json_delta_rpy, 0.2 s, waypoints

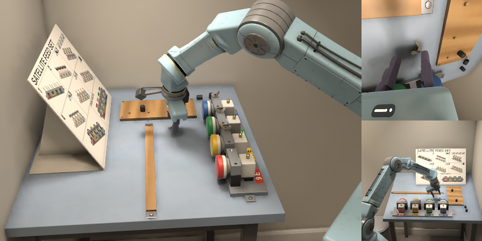R 726 24 50, 26 -19 -95, 77 -55 33, 42. Base. Camera -4 929 692, 53 -69 -49, -80 -61 -1

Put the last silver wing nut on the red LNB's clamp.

{"arm": {"position": {"x": 7.9, "y": 7.8, "z": 2.3}, "rotation": {"roll": -8.0, "pitch": 13.9, "yaw": 16.9}}, "base": {"forward": -0.1, "left": 0.1, "turn_left": 0.0}}
